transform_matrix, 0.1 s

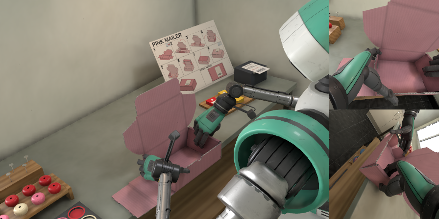R 478 -105 44, 36 0 -93, 3 100 1, 17, tips 16 33 123, 23 66 125, 6 64 125, -10 41 62, -22 40 56. L 475 95 63, 11 -70 -70, -98 -20 4, 96, tips 19 29 113, 25 -122 113, 2 -126 112, -12 -120 113, -28 -117 93. Base. Camera -194 723 808, 62 -60 -50, -73 -68 -9
right matrix: -0.931 0.025 0.364 0.478 0.026 1.000 -0.004 -0.105 -0.364 0.006 -0.931 0.044; gripper: 0.017; thumb: 0.016 0.033 0.123; index: 0.023 0.066 0.125; middle: 0.006 0.064 0.125; ring: -0.010 0.041 0.062; little: -0.022 0.040 0.056
left matrix: 0.165 -0.980 0.112 0.475 -0.685 -0.195 -0.702 0.095 0.709 0.039 -0.704 0.063; gripper: 0.096; thumb: 0.019 0.029 0.113; index: 0.025 -0.122 0.113; middle: 0.002 -0.126 0.112; ring: -0.012 -0.120 0.113; little: -0.028 -0.117 0.093
base: 0.000 0.000 0.000

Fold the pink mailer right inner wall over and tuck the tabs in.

right matrix: -0.929 0.017 0.369 0.477 0.031 0.999 0.033 -0.107 -0.368 0.042 -0.929 0.045; gripper: 0.001; thumb: 0.017 0.044 0.120; index: 0.022 0.060 0.124; middle: 0.006 0.054 0.122; ring: -0.011 0.042 0.061; little: -0.021 0.040 0.056
left matrix: 0.174 -0.979 0.103 0.473 -0.687 -0.195 -0.700 0.097 0.706 0.051 -0.706 0.054; thumb: 0.016 0.027 0.114; index: 0.022 -0.122 0.113; middle: 0.004 -0.124 0.113; little: -0.028 -0.117 0.092
